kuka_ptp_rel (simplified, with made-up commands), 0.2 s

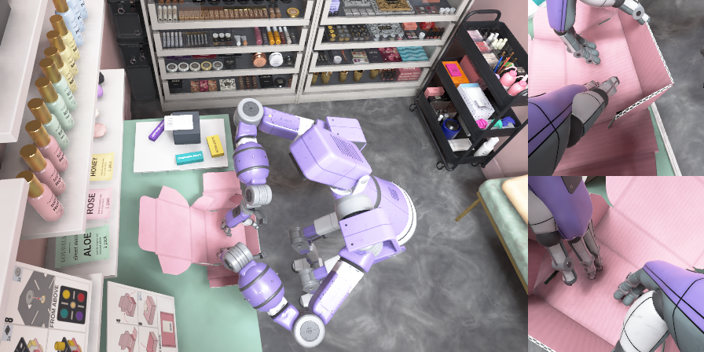R joints 137 25 -106 121 73 -77 101, 431 2 862, -26 3 -97, 97 -2 -26, 87, tips 15 -8 123, 22 94 125, 4 94 126, -12 94 122. L joints 94 44 -54 110 78 -96 -18, 470 156 851, -9 37 -92, -24 89 38, 30, tips 56 -104 75, 26 -143 97, 3 -155 100, -17 -142 101. Torso joints 321. Base. Camera 566 588 2180, -17 -51 -84, -98 18 8

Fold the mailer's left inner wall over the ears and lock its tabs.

R: PTP_REL {A1 1.06, A2 -0.68, A3 -1.07, A4 -0.61, A5 0.34, A6 0.19, A7 0.74}
R: GRIP(67.3)
R: SET_thumb({thumb_x 0.2, thumb_y 2.9, thumb_z 0.1})
L: PTP_REL {A1 0.34, A2 0.13, A3 -0.32, A4 0.01, A5 0.30, A6 0.13, A7 0.00}
L: GRIP(15.3)
L: SET_middle({middle_x 0.2, middle_y 1.1, middle_z 0.2})
